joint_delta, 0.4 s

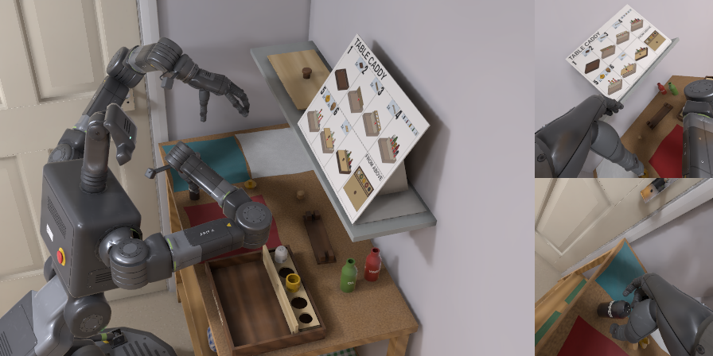R joints 101 7 -80 113 59 -75 26, 414 138 62, 31 -8 -95, 26 97 0, 37, tips 15 11 124, 15 83 126, 7 43 74, -10 40 66, -22 39 59. L joints 137 25 -65 96 -88 84 -136, 450 -9 392, 20 -16 -97, -77 58 -26, 96, tips 15 12 123, 21 -106 124, 4 -106 125, -13 -107 122, -28 -104 102. Torso joints 146. Base. Camera -270 -1378 1468, 41 65 -64, 86 -52 2

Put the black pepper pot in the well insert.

R500500500500500500500491t500506500i500492500m500500500r500500499l500500500 B500500500
